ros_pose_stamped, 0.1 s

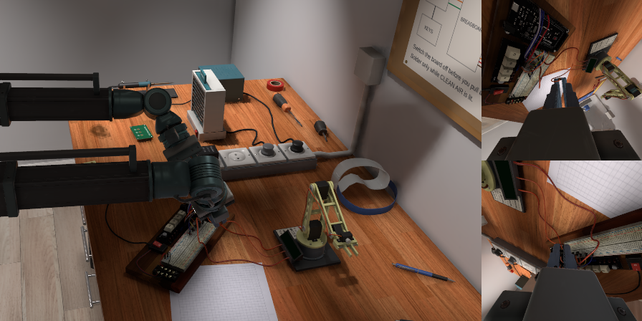R 925 -150 827, 32 45 -84, -92 -8 -39, 7. L 910 -106 862, 36 -63 -69, 91 6 42, 14. Camera 584 -1073 1619, 32 78 -54, 94 -33 9
right_pose: {position: {x: 0.9248, y: -0.1495, z: 0.8270}, orientation: {x: -0.735, y: 0.615, z: 0.024, w: 0.285}}
right_gripper: {position: 0.0066}
left_pose: {position: {x: 0.9098, y: -0.1058, z: 0.8623}, orientation: {x: 0.681, y: 0.617, z: -0.086, w: 0.385}}
left_gripper: {position: 0.0140}

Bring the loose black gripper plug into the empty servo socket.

right_pose: {position: {x: 0.9252, y: -0.1498, z: 0.8270}, orientation: {x: -0.735, y: 0.614, z: 0.024, w: 0.285}}
right_gripper: {position: 0.0041}
left_pose: {position: {x: 0.9066, y: -0.1184, z: 0.8603}, orientation: {x: 0.679, y: 0.623, z: -0.075, w: 0.382}}
